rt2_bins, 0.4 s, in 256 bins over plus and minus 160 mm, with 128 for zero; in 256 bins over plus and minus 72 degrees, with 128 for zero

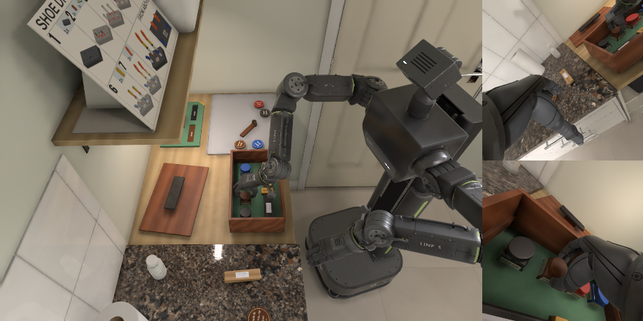R 609 -59 57, 7 -4 -100, 90 -43 8, 37, tips 13 15 104, 20 64 105, 5 64 105, -9 36 47, -18 35 43. L 468 285 191, 0 0 -100, -97 25 0, 81, tips 13 10 103, 18 -89 104, 3 -90 105, -11 -90 102, -24 -88 86. Base. Camera 780 581 1088, -15 -61 -78, -96 28 -3

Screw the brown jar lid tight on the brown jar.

0 128 127 142 128 127 163 110 128 125 128 128 131 128 128 131 128 128 127 132 128 126 131 128 128 128 128 128 128 0 128 128 128 128 128 128 128 128 128 128 128 128 128 128 128 128 128 128
